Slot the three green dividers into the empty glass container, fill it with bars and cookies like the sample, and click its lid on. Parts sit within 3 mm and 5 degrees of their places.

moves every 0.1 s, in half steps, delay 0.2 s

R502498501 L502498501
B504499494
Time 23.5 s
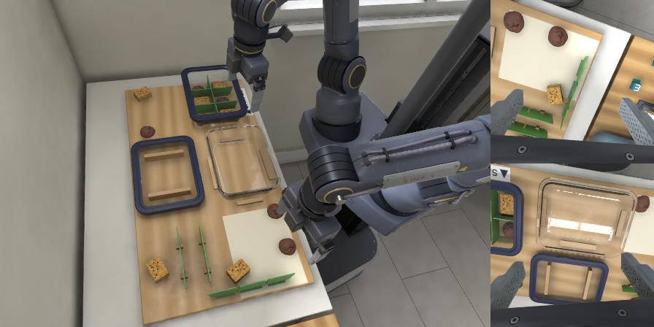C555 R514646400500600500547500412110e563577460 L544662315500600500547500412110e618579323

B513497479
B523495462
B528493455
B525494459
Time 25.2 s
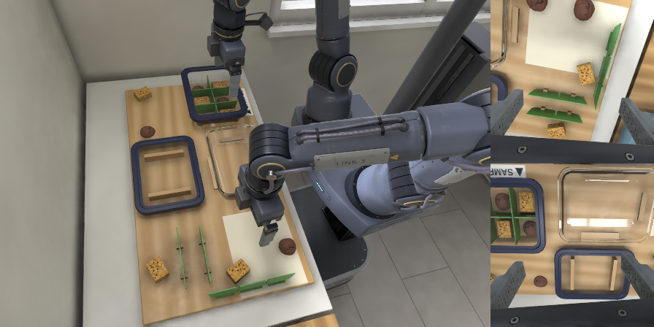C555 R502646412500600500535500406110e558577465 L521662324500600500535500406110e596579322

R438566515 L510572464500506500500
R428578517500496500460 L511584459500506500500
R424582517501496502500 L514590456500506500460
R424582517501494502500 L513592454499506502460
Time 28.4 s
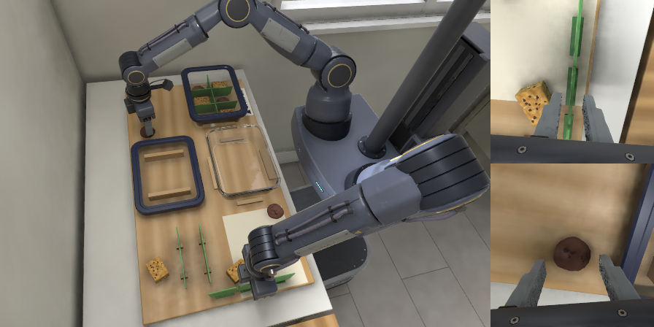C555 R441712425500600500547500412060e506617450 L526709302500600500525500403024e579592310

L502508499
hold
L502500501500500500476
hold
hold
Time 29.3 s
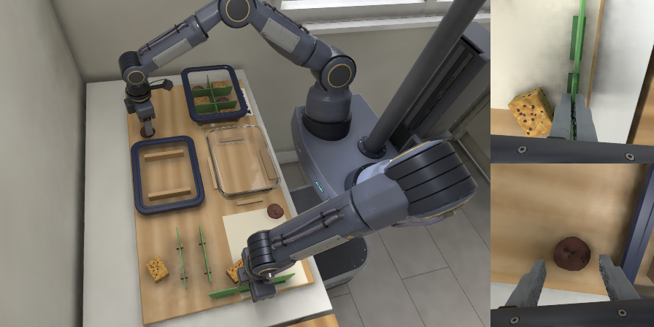C555 R441712425500600500547500412060e506617450 L526714302500600500525500403002e576594309

L500484500500496500500
L501466502500490500500
L500444508500480500500
L500430515500472500500
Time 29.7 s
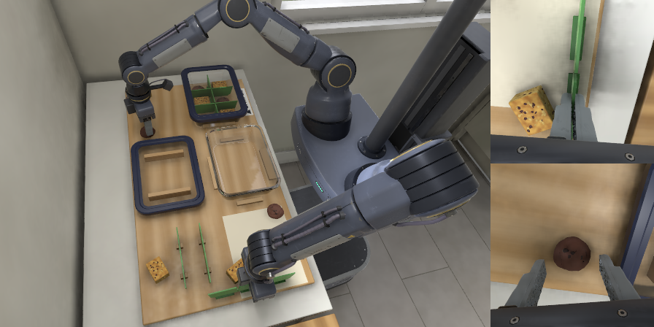C555 R441712425500600500547500412060e506617450 L526711302500600500528500404002e577593310

L499430532500466500500
L498436551500462500500
L496452570500460500500
L495470581500460500500
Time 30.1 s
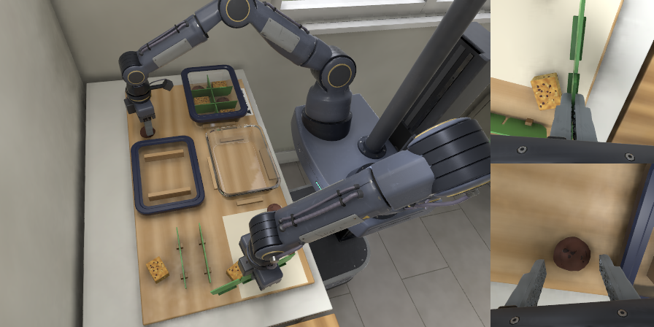C555 R441712425500600500547500412060e506617450 L526698308500600500549500413002e584586316

L494488585500462500500
L493496590500462500500
L493500590500462500500
L495500587500462500500
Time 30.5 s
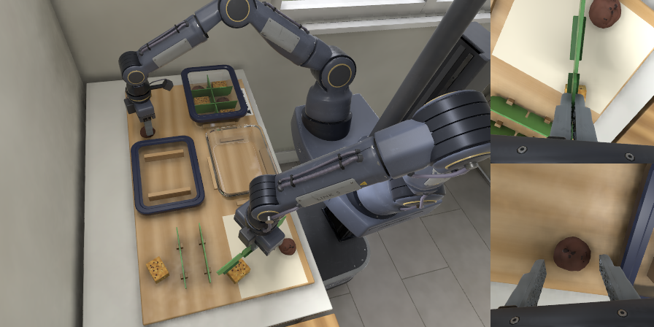C555 R441712425500600500547500412060e506617450 L524694323500600500569500427002e584583323

L495502587502462501500
L493502590502460501500
L493500588500460500500
L493500588500462500500
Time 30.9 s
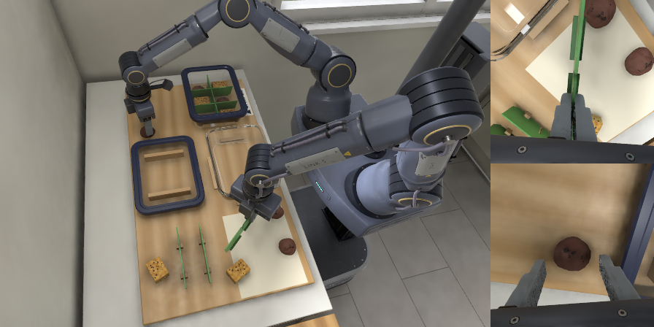C555 R441712425500600500547500412060e506617450 L523694344500600500587500452002e579582335

L495500587501462502500
L494500585501462502500
L495500587500462500500
L495500587502460499500
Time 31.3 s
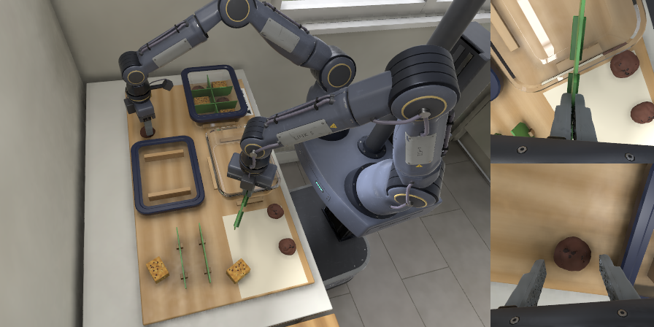C555 R441712425500600500547500412060e506617450 L521695359500600500596500474002e577582344

L495500587502460499500
L494498585501462502500e489510555
L494500583501464502500
L494500577501466502500
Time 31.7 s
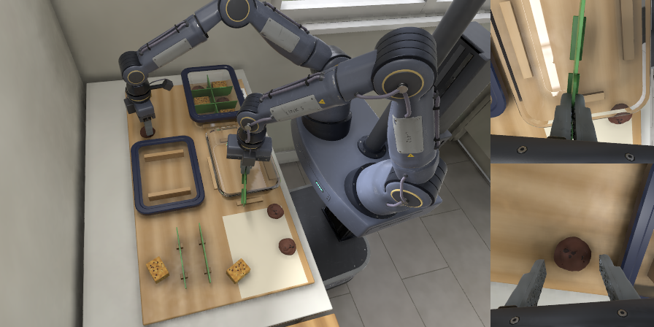C555 R441712425500600500547500412060e506617450 L519695380500600500600500505002e574583359

L497500559502474499500
L500498542502482499500
L501498518500490500500
L502498506
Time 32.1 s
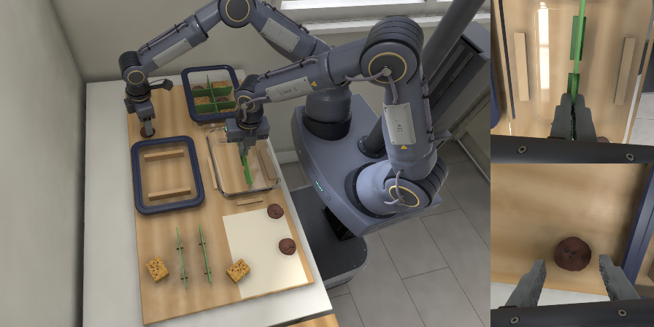C555 R441712425500600500547500412060e506617450 L518695392500600500597500523002e573585367

hold
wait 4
L503498497
hold
hold
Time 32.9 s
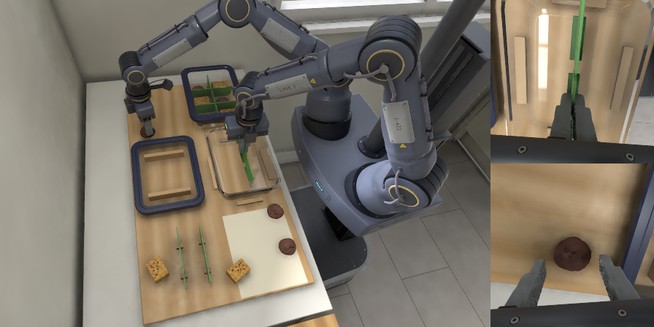C555 R441712425500600500547500412060e506617450 L518695394500600500597500525002e573585369

hold
L502514499
L500532500
L500548500
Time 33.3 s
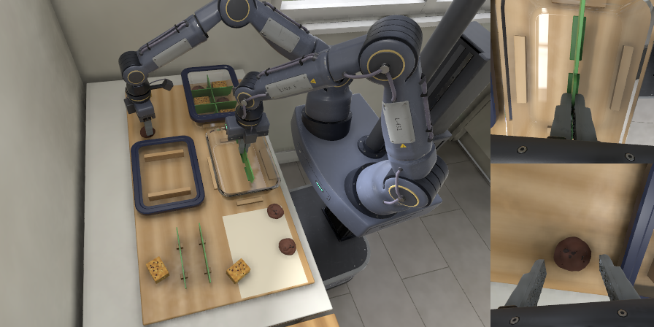C555 R441712425500600500547500412060e506617450 L518696393500600500597500525002e573586369

L502552499
L504552499
L504550499
L502540499
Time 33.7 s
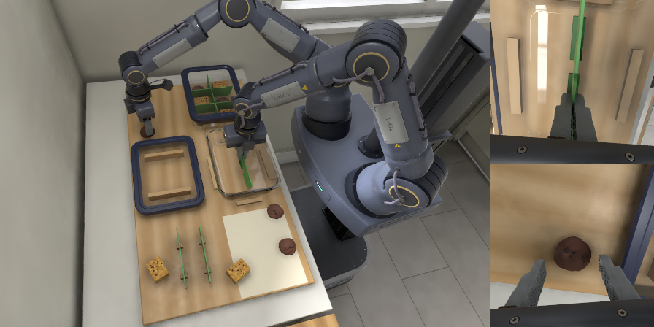C555 R441712425500600500547500412060e506617450 L518705393500600499597500525002e569589372

L502528499
L502514499
hold
hold
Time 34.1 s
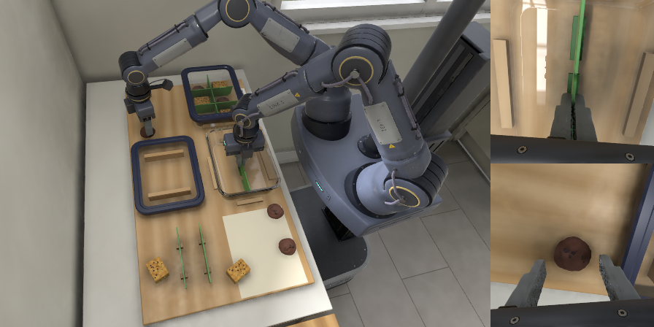C555 R441712425500600500547500412060e506617450 L518713393500600500597500525002e565593374

L504500499500500500513
hold
hold
L502500499
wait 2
L502490499
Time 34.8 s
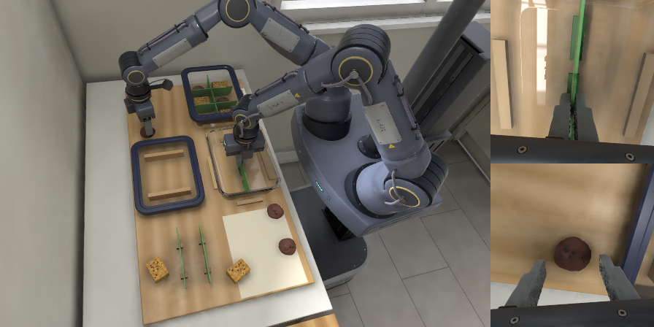C555 R441712425500600500547500412060e506617450 L518713393500600500597500525015e564594374

L502474499
L501452496
L498434488
L494432466500500500509
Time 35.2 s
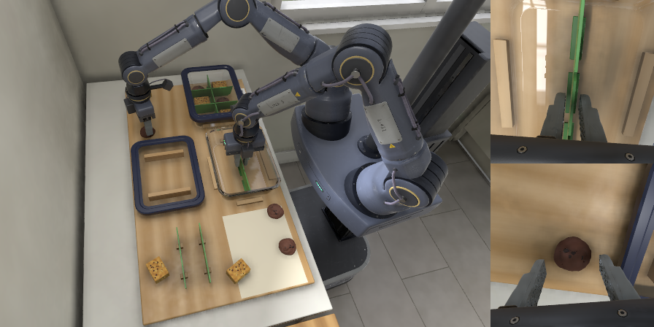C555 R441712425500600500547500412060e506617450 L518711393500600500597500525015e565593374

L485444438
L477464411
L474484399
L473498397
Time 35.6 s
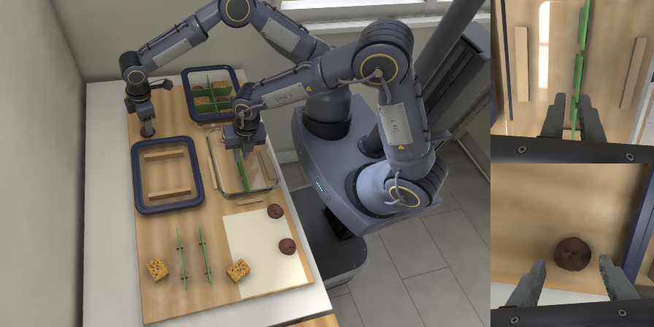C555 R441712425500600500547500412060e506617450 L516698387500600500597500525017e571587367

L473504395
L475506395
L474506393
L474506393
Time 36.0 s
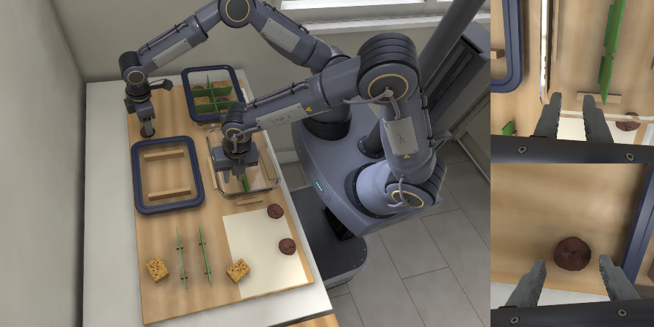C555 R441712425500600500547500412060e506617450 L510697364500600500597500525024e568587353

L473506395
L472506393e480524439
L473506397e480526441
L473510395e478530446
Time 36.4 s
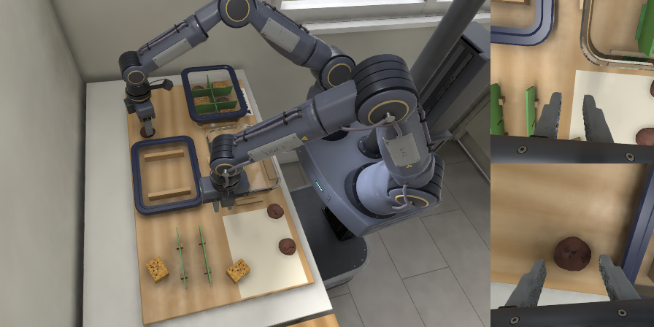C555 R441712425500600500547500412060e506617450 L505698345500600500597500525024e565589345

L475518403
L481524422
R502498499 L489528449
L495522476
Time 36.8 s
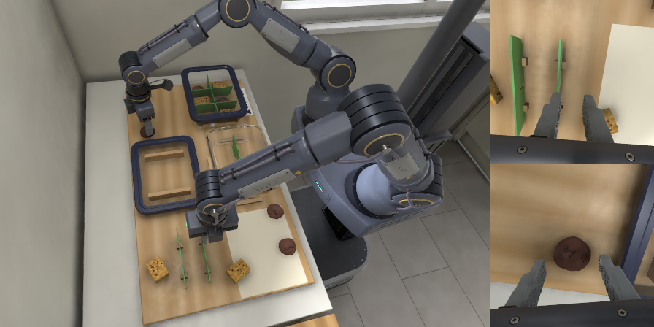C555 R441712425500600500547500412060e506617450 L498702322500600500597500525024e560596332

hold
hold
hold
hold
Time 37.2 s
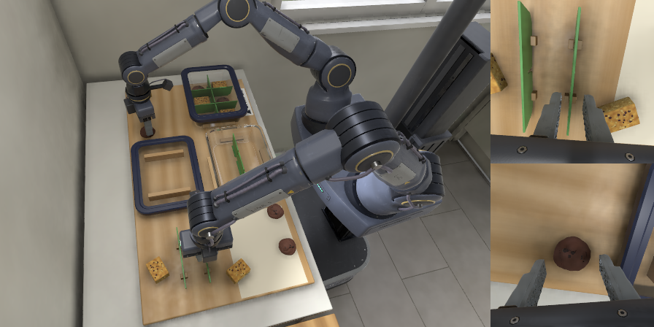C555 R441712425500600500547500412060e506617450 L497705317500600500597500525024e558599331

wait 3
L501516502
L501532502
L501544502
L500538500
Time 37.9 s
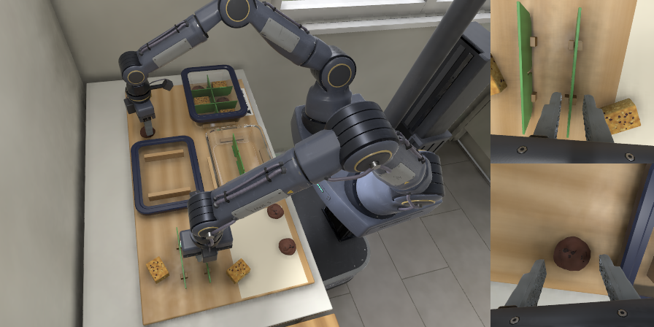C555 R441712425500600500547500412060e506617450 L497707317500600500597500525024e558599331

L502524501
L502508499
hold
L502498499501500502476
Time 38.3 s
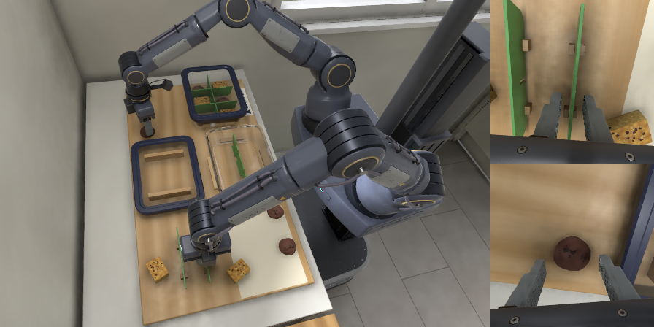C555 R441712425500600500547500412060e506617450 L497714318500600500597500525024e554603330

hold
hold
hold
hold
hold
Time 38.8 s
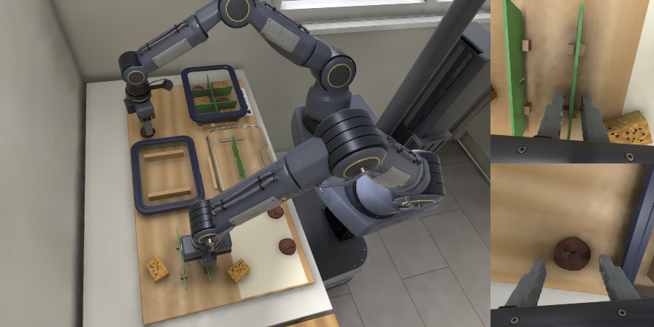C555 R441712425500600500547500412060e506617450 L497714318500600500597500525012e554603330

L502496499
L502484499500502500500
L502468499500504500500
L502448501500516500500
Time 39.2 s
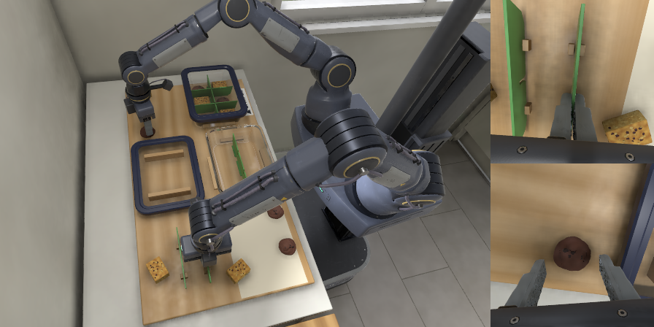C555 R441712425500600500547500412060e506617450 L497714318500600500597500525002e554603330

L503438503500528500500
L504430507500536500500
L507430515500538500500
L511438530500540500500
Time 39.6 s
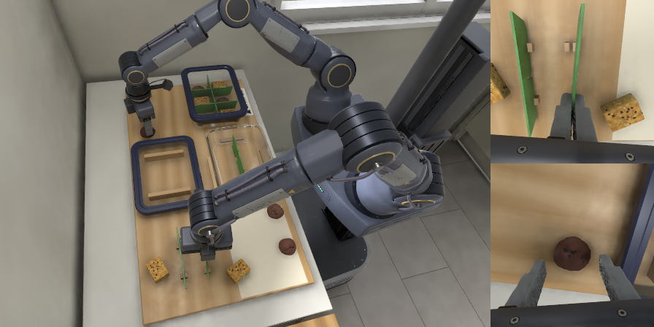C555 R441712425500600500547500412060e506617450 L497703318499600500599501512002e558598330

L515446543500540500500
L519464557499538498500
L521478565499538498500
L523494570500540500500
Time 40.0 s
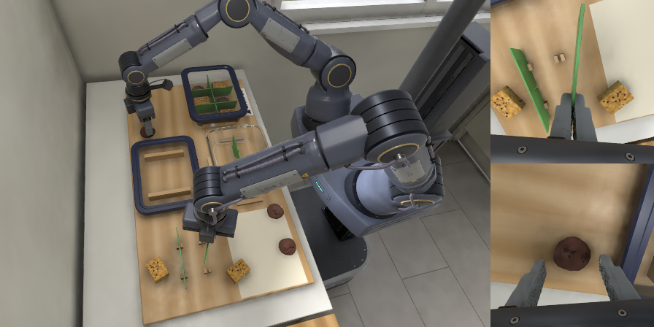C555 R441712425500600500547500412060e506617450 L499691325499600500599501484002e565592331

L523500570500540500500
L523506568502538499500
L521506569502538499500
L523506568502538499500
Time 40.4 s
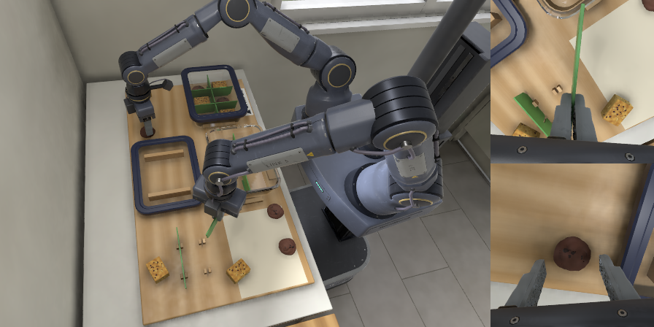C555 R441712425500600500547500412060e506617450 L503691341500600500589500454002e569588335

L523504568500538500500
L522506566500538500500
L523506568500538500500
L523506570500538500500
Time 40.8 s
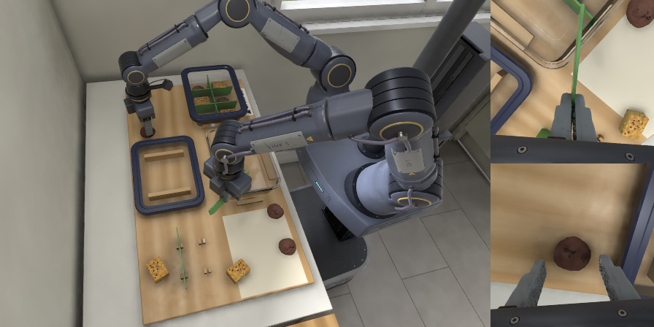C555 R441712425500600500547500412060e506617450 L507692353500600500575500434002e569587338

L523506570501538502500
L523506570501540502500
L525506568500540500500
L522504566502538499500
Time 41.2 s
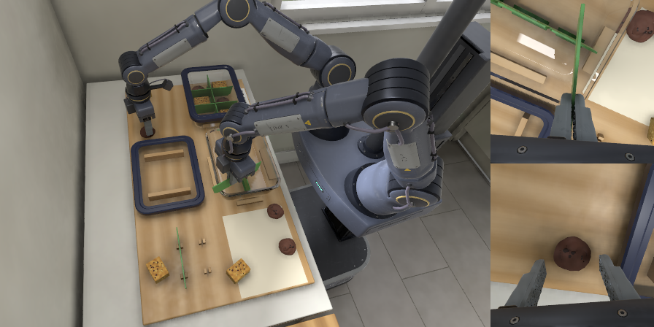C555 R441712425500600500547500412060e506617450 L512694369500600500552500414002e569587343

L520504561502534499500
L516504547500526500500
L512502532500518500500
L507500517500510500500
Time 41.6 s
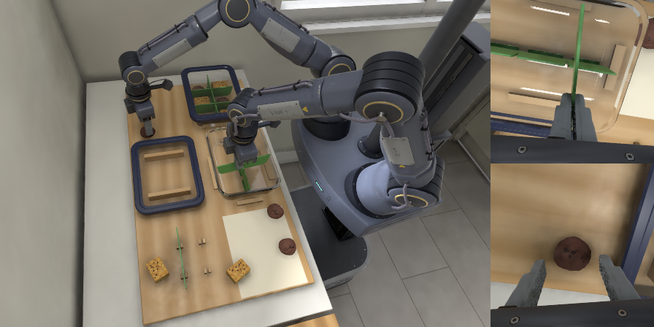C555 R441712425500600500547500412060e506617450 L515695380500600500532500405002e568587346

hold
hold
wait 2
L503512497
L503526497
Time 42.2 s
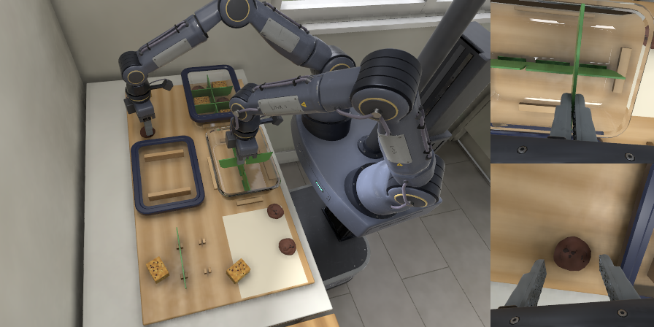C555 R441712425500600500547500412060e506617450 L516695384500600500526500403002e567587348

L503538497
L501538498
L502538499
L502536499
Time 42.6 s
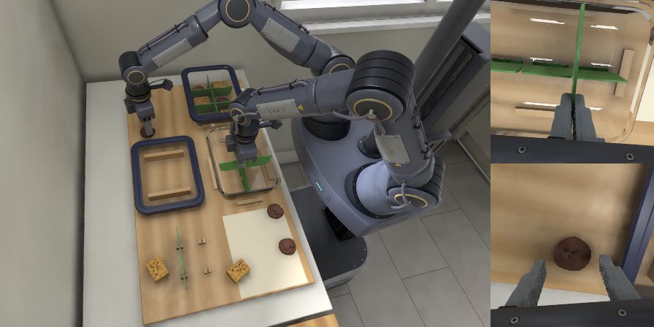C555 R441712425500600500547500412060e506617450 L516701383500600500526500403002e564590350

L502536499
L502534499
L502530499
L504524499
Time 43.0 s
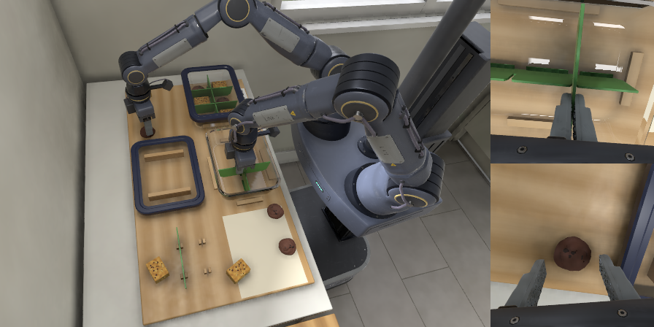C555 R441712425500600500547500412060e506617450 L516708383500600500526500403002e560593352

L504514499
hold
L502500499
hold
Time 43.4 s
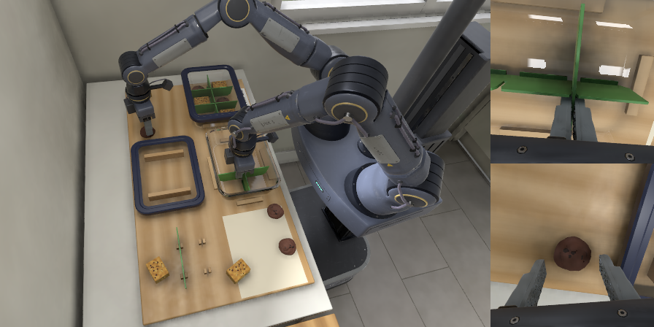C555 R441712425500600500547500412060e506617450 L516713383500600500526500403002e558595353

L502500499501500502513
hold
hold
hold
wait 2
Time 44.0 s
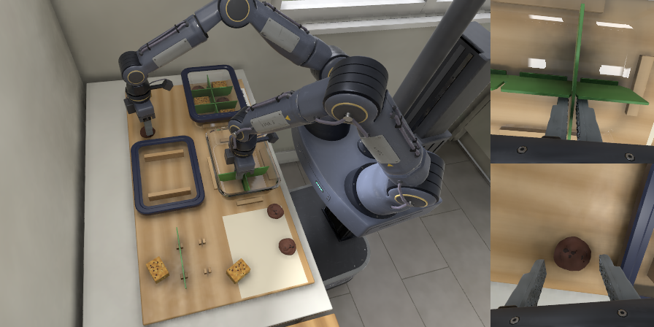C555 R441712425500600500547500412060e506617450 L516713383500600500526500403015e558595353

L502494499
L502480499
L502462499500502500500e513488481
L501448496500512500500
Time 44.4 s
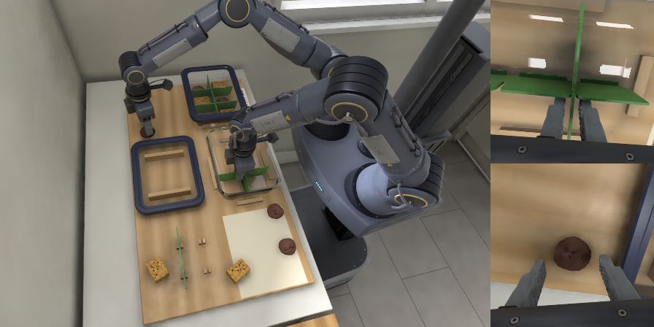C555 R441712425500600500547500412060e506617450 L516713383500600500526500403015e558595353

L497442489500522500500
L488444474500532500500
L480454460500536500509
L472468448500540500500
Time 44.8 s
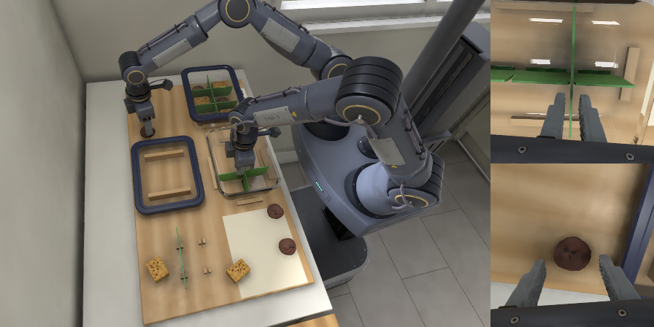C555 R441712425500600500547500412060e506617450 L516702382500600500516500401015e563590346

L468482443500540500500
L465494439500540500500
L466500437498540501500
L467504439498540501500
